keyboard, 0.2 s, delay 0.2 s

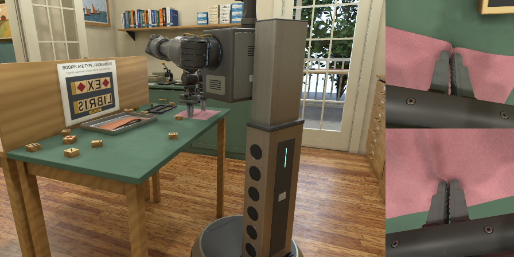R 63 370 1713, 0 100 0, -90 0 44, 4. L -19 370 1543, 0 100 1, -90 0 43, 5. Base. Camera 384, 0 28 96, 100 1 0

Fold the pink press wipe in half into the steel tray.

R> z4 L> z2
